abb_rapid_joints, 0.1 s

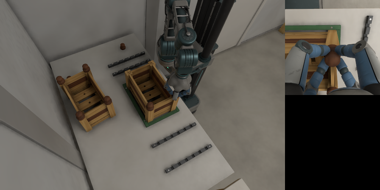R joints -37 -30 -8 117 0 71 22, 305 359 183, 0 0 -100, 71 71 0, 21, tips 0 -20 156, 20 0 156, 0 20 157, -20 0 156. Torso joints 589. Base. Camera 683 710 979, -24 -45 -86, -89 46 1
MoveAbsJ [-37.0,-29.6,-8.1,117.4,0.0,70.6,21.6], vmax, fine, tool0;
g_MoveTo 21.1;
Set_thumb [0.0,-20.3,156.0];
Set_index [20.1,0.0,156.3];
Set_middle [0.0,19.7,156.6];
Set_ring [-20.1,0.0,156.4];
Set_torso [589.0];
Set_base [0.0,0.0,0.0];

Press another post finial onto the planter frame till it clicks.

MoveAbsJ [-37.1,-29.6,-7.9,117.3,0.1,70.5,21.5], vmax, fine, tool0;
g_MoveTo 7.8;
Set_thumb [0.0,-17.9,155.1];
Set_index [15.6,0.0,154.3];
Set_middle [0.0,15.3,154.6];
Set_ring [-15.6,0.0,154.4];
Set_base [0.2,0.0,0.0];
